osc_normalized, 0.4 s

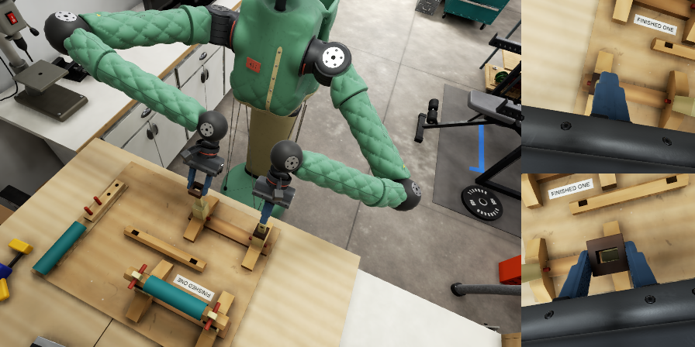R 713 29 236, 52 0 -85, 0 -100 0, 41. L 719 259 242, 54 2 -84, 3 -100 -1, 0. Base. Camera 1084 326 1018, -54 -15 -83, -40 91 10

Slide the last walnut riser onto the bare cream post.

[0.002, 0.004, -0.049, -0.008, 0.013, 0.000, 0.43, -0.002, 0.000, 0.001, 0.000, 0.000, 0.000, 1.00, 0.000, 0.000, 0.000]
